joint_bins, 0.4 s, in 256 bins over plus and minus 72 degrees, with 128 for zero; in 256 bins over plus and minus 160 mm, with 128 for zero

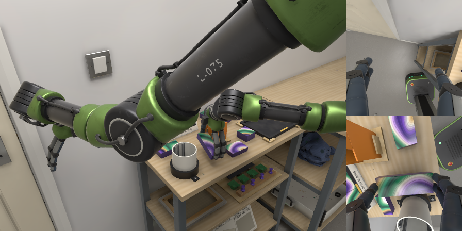R joints -23 -12 105 -44 -64 -118, 458 -156 80, 16 -10 -98, -86 48 -19, 112, tips 0 -64 146, 12 65 148, -12 65 148. L joints 8 38 52 41 -95 70, 702 227 149, 16 -4 -99, -19 -98 1, 126, tips 0 75 145, 12 -74 147, -12 -74 147. Torso joints 777. Base. Camera 61 506 633, 57 -66 -50, -77 -64 -3

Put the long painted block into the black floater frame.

125 112 139 106 119 197 197 128 128 128 128 128 128 128 128 128 128 128 127 128 128 128 255 128 128 128 128 128 128 128 128 128 128 128 128 128
